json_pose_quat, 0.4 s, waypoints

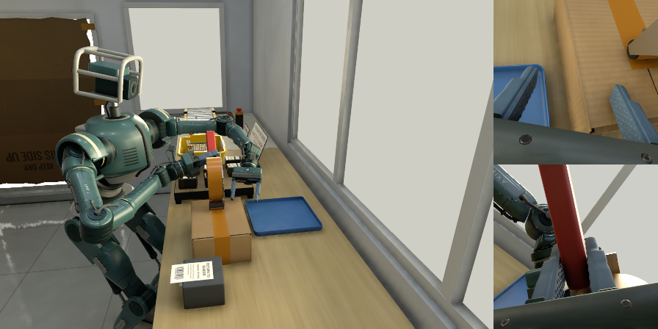R 433 35 266, 68 70 23, 33 -57 75, 22. L 558 20 119, 16 -78 -61, -98 -21 1, 78. Base. Camera 977 -1023 690, -34 87 -36, 93 36 -1
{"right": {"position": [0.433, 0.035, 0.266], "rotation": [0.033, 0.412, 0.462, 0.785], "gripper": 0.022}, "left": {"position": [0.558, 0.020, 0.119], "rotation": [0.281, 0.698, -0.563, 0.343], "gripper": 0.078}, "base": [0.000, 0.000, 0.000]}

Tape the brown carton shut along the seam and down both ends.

{"right": {"position": [0.409, 0.080, 0.251], "rotation": [0.050, 0.403, 0.481, 0.777], "gripper": 0.000}, "left": {"position": [0.557, 0.021, 0.106], "rotation": [0.268, 0.699, -0.570, 0.338]}}
